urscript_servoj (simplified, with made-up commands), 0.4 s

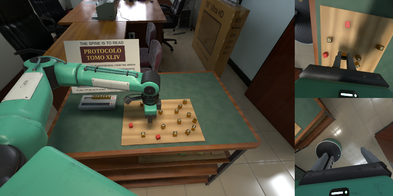R joints 154 79 -131 123 -69 103 -138, 404 -415 324, 0 0 -100, 0 -100 0, 110. L joints 78 48 -91 117 79 -85 7, 496 193 67, 0 0 -100, 89 45 0, 17. Torso joints 559. Base. Head 25 45. Camera 128 33 602, 64 30 -71, 42 -91 0
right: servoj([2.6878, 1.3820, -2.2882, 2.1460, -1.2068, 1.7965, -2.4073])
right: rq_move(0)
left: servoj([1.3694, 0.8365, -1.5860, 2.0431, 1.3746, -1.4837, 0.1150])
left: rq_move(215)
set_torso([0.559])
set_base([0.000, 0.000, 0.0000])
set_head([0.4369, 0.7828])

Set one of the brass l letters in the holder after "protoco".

right: servoj([2.6875, 1.3819, -2.2884, 2.1451, -1.2073, 1.7962, -2.4080])
left: servoj([1.3604, 1.0974, -1.5655, 2.0330, 1.4035, -1.4514, -0.1606])
left: rq_move(229)
